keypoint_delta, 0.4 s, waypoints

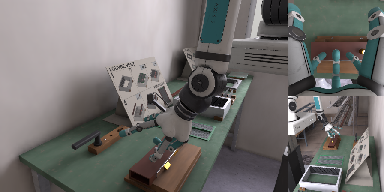R 41 335 503, -43 87 24, 90 41 11, 95, tips 0 -113 134, 103 -33 136, 23 31 147, 9 -12 120, -36 -12 146. Base. Camera 423, 0 32 95, 100 -1 0

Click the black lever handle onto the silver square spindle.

R452466532509520447516504491t500501500i500500500m500500500r500500500l500500500 B501500500
